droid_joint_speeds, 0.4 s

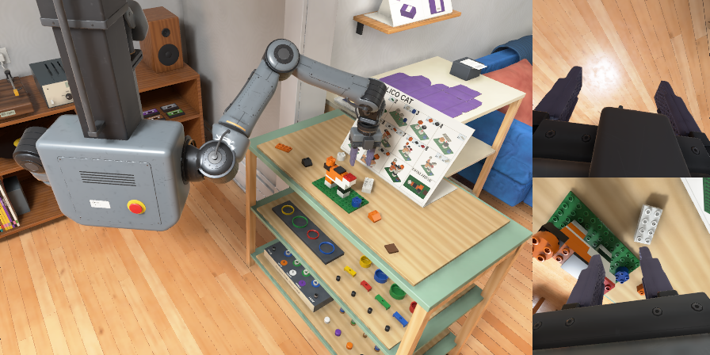R joints 130 20 104 89 61 38 -32, 322 -679 917, 0 1 -100, 13 -99 -1, 45. L joints 19 -3 -8 82 0 -101 8, 534 176 602, 0 0 -100, 0 -100 0, 94. Torso joints 241. Base. Camera -851 -429 1755, 78 5 -62, 8 -100 2

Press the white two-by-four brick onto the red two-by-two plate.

[-0.09, 0.39, 0.32, -0.41, -0.30, 0.08, 0.82, 0.53, 0.00, 0.00, 0.00, 0.00, 0.00, 0.00, 0.00, 0.00, 0.000, 0.000, 0.000, 0.000]
